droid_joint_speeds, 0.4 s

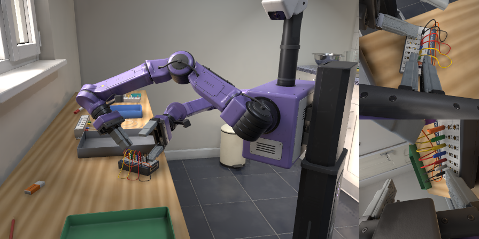R joints 83 -17 89 68 120 24 -137, 358 394 87, -16 95 -28, 0 -29 -96, 89. L joints 124 -2 -39 68 66 -137 23, 438 412 79, -70 -10 -71, -14 99 0, 10. Torso joints 571. Camera -269 1091 459, 56 -78 -29, -81 -58 0

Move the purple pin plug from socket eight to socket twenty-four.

[0.00, 0.00, 0.00, 0.00, 0.00, 0.00, 0.00, 0.00, 0.02, -0.05, 0.05, 0.04, 0.01, 0.02, 0.04, 1.00, 0.000]
